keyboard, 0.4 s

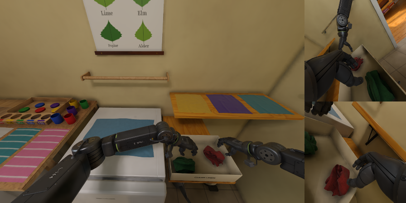R 392 538 312, -7 99 13, -38 -15 91, 36, tips 13 15 105, 18 63 105, 3 64 106, -11 64 102, -23 66 92. L 178 504 271, 21 98 0, -98 21 0, 34, tips 12 -16 104, 18 -63 105, 3 -63 106, -11 -63 102, -23 -65 92. Base. Head 0 34. Camera 664, 0 57 82, 100 0 0

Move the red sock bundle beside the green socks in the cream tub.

R> d9 r1 s4 e1 L> x1
